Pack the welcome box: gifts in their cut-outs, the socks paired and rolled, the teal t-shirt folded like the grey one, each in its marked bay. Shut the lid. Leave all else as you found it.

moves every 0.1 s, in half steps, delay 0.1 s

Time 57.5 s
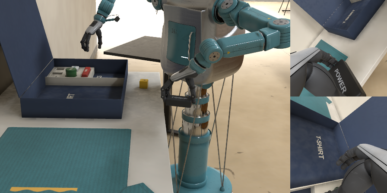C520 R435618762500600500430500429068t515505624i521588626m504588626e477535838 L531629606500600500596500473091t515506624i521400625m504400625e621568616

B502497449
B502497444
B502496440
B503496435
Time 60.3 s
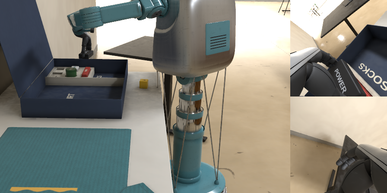C520 R569618890500600500422500563068t515505624i521588626m504588626e649535856 L424629779500600500483500402091t515506624i521400625m504400625e442568690

B501498477
B501499483
B500500490
Lt501481503
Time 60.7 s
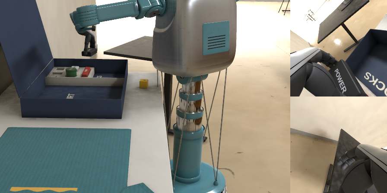C520 R580618890500600500427500568068t515505624i521588626m504588626e657535850 L426629790500600500475500403091t515506624i521400625m504400625e437568700

hold
hold
hold
L483502493500496500500
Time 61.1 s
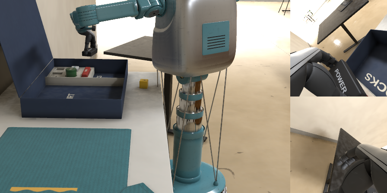C520 R580618890500600500427500569068t515505624i521588626m504588626e657535849 L426629791500600500475500403091t515506624i521400625m504400625e437568701

L461504484500492500500
L438506476500490500500
L423510470500486500500
L415512468500484500500
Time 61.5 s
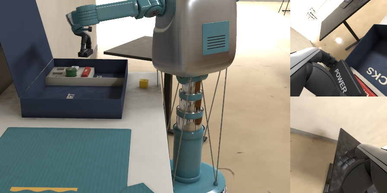C520 R580618890500600500427500569068t515505624i521588626m504588626e657535849 L419630788500600500479500402091t515507624i521400625m504400625e437568700

L415512468500484500500
L415510468499484502500
L416512466499484502500
L421520469499486502500
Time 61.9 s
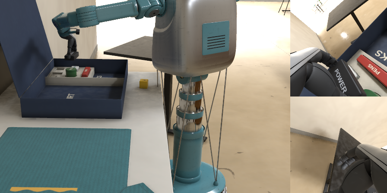C520 R580618890500600500427500569068t515505624i521588626m504588626e657535849 L401633781500600500491500400091t515507624i521400625m504400625e437570702

L430532474500490500500
L448544483500494500500
L464550490499496502500
L479544493
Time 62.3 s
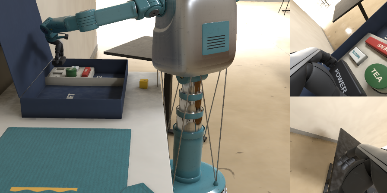C520 R580618890500600500427500569068t515505624i521588626m504588626e657535849 L386640776501600501499501400091t515507624i521400625m504400625e436575708

L484532496
L492516498
Lt500481502i500514503
L500498500
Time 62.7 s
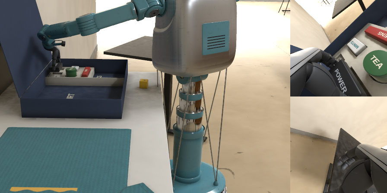C520 R580618890500600500427500569068t515505624i521588626m504588626e657535849 L382647775500600500499500400091t515507624i521400625m504400625e435580712

hold
L500500500
L500504500
L500508500
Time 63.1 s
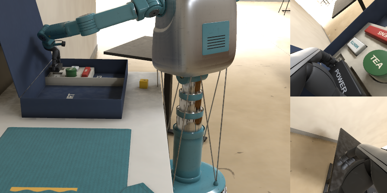C520 R580618890500600500427500569068t515505624i521588626m504588626e657535849 L382647775500600500500500400091t515507624i521400626m504400625e435580712

L497514501
L497520501
L499522502
L498522499
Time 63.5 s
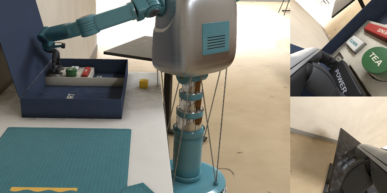C520 R580618890500600500427500569068t515505624i521588626m504588626e657535849 L382650775500600500500500400091t515507624i521401626m504400625e436582714

L498520499
L500518500
L500512500
L500508500
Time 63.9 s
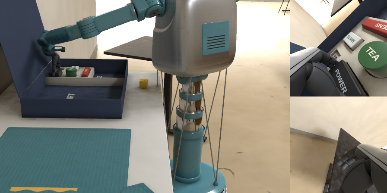C520 R580618890500600500427500569068t515505624i521588626m504588626e657535849 L382655775500600500500500400091t515507624i521401626m504400625e436584716

hold
hold
hold
L500500500t500490501i500507501m500503500
Lt501500500i500501500m500501500
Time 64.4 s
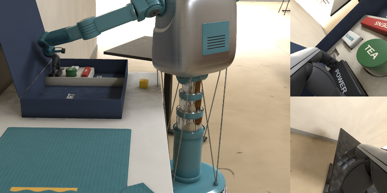C520 R580618890500600500427500569068t515505624i521588626m504588626e657535849 L382656775500600500500500400091t515507624i521400626m504400625e436585717

Lt500501500i500499500m500499500
L500498500t500501500i500498500m500498500
Lt500501500i500498500m500497500
Lt500501500i500498500m500497500
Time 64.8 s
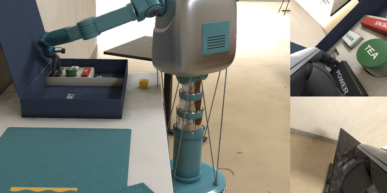C520 R580618890500600500427500569068t515505624i521588626m504588626e657535849 L382656775500600500500500400096t515509624i521398625m504399625e436585717

hold
hold
hold
hold
L500482500
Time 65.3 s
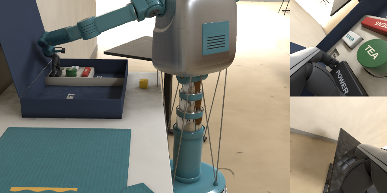C520 R580618890500600500427500569068t515505624i521588626m504588626e657535849 L382656775500600500500500400096t515510624i521398625m504396625e436585717

L500458500e493472483
L504434500
L513422498
L530424495
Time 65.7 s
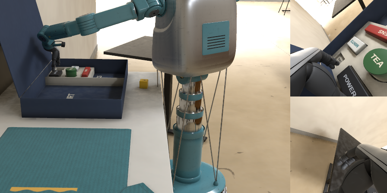C520 R580618890500600500427500569068t515505624i521588626m504588626e657535849 L382646775499600500500500400096t515510624i521398626m504396625e435580713

L547434493
L566452488503502499500
L580468486
L588484484504504502500
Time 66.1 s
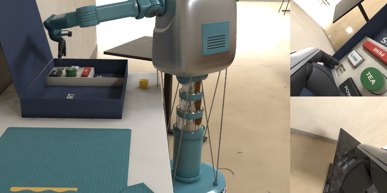C520 R580618890500600500427500569068t515505624i521588626m504588626e657535849 L393633773499600501499501400096t515510624i521398626m504396625e437569701

L592494481505506503500
L593498479505506503500
L592498481505504503500
L594498482506504501500
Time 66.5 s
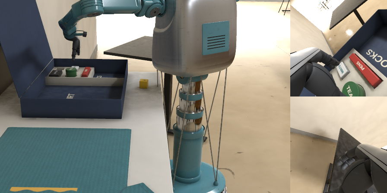C520 R580618890500600500427500569068t515505624i521588626m504588626e657535849 L412632769496600504496504400096t515510624i521398626m504396625e443555689

L594498482506506501500
L592498481505506503500
L590498480505506503500
L582498483504504502500
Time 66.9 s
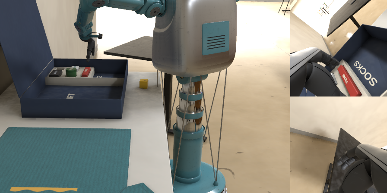C520 R580618890500600500427500569068t515505624i521588626m504588626e657535849 L432631765494599508492508401096t515510624i521398626m504396625e449543684

L571498486504504502500
L555498491
L538498493502502501500
L520500497502502501500
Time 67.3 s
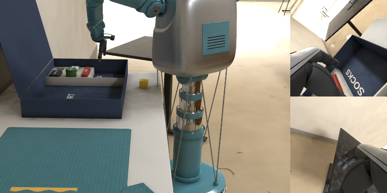C520 R580618890500600500427500569068t515505624i521588626m504588626e657535849 L446630762492599511490510401096t515510624i521398626m504396625e453535683

hold
hold
hold
hold
B500500501
